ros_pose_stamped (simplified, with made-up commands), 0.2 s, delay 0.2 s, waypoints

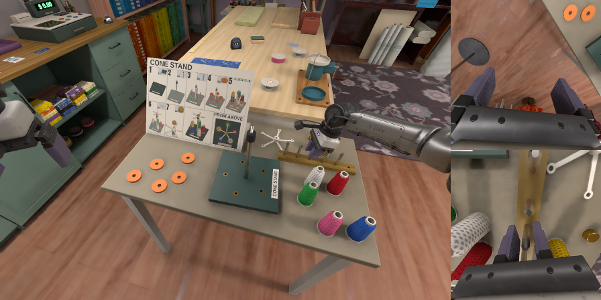R 591 -500 62, 8 19 -98, 93 -36 0, 25. L 556 217 337, 0 0 -100, 0 -100 0, 94. Base. Head -20 47. Camera 235 -27 604, 64 -23 -73, -34 -94 0
right_pose: {position: {x: 0.5909, y: -0.5001, z: 0.0624}, orientation: {x: -0.820, y: -0.563, z: -0.087, w: 0.059}}
right_gripper: {position: 0.0247}
left_pose: {position: {x: 0.5561, y: 0.2170, z: 0.3369}, orientation: {x: -1.000, y: 0.000, z: 0.000, w: 0.000}}
left_gripper: {position: 0.0940}
base: {forward: 0.0000, left: 0.0000, turn_left: 0.000}
head: {pan: -0.350, tilt: 0.819}

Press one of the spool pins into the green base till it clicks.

right_pose: {position: {x: 0.5909, y: -0.5001, z: 0.0625}, orientation: {x: -0.820, y: -0.563, z: -0.085, w: 0.059}}
right_gripper: {position: 0.0000}
base: {forward: -0.0001, left: 0.0001, turn_left: 0.000}
head: {pan: -0.348, tilt: 0.820}
